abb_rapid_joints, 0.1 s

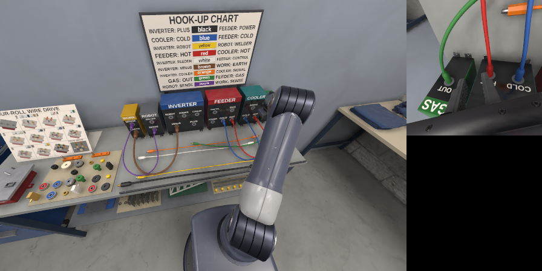R joints 30 53 60 -3 34 -44, 654 -356 149, 46 -30 -84, -16 90 -41, 27. Torso joints 574. Base. Head -8 48. Camera 20 141 718, 66 -9 -74, -14 -99 0
MoveAbsJ [30.4,52.7,60.0,-2.6,34.3,-44.1], vmax, fine, tool0;
g_MoveTo 27.3;
Set_torso [574.3];
Set_base [0.0,0.0,0.0];
Set_head [-8.0,47.9];

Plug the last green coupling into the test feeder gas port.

MoveAbsJ [28.8,49.5,65.3,3.5,34.8,-52.7], vmax, fine, tool0;
Set_base [0.1,0.0,0.0];
